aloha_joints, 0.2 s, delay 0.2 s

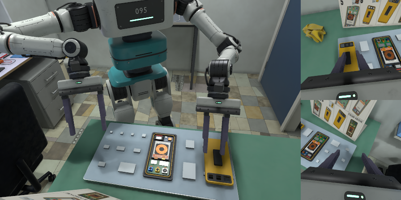R joints 92 74 -99 137 -130 76 80, 454 -302 135, 56 -11 -82, -18 -98 0, 90. L joints 54 24 -55 86 -137 66 19, 638 58 70, 54 -32 -78, -51 -86 0, 41. Torso joints 373. Base. Camera 931 -235 585, -74 24 -62, 34 94 -6
[0.937, 0.411, -0.966, 1.507, -2.388, 1.154, 0.326, 0.32, 1.605, 1.283, -1.732, 2.386, -2.262, 1.333, 1.393, 0.70, 0.373, 0.000, 0.000, 0.000]

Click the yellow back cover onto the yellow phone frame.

[0.935, 0.427, -0.957, 1.469, -2.365, 1.121, 0.282, 0.32, 1.604, 1.283, -1.732, 2.386, -2.263, 1.334, 1.393, 0.70, 0.373, 0.000, 0.000, 0.000]
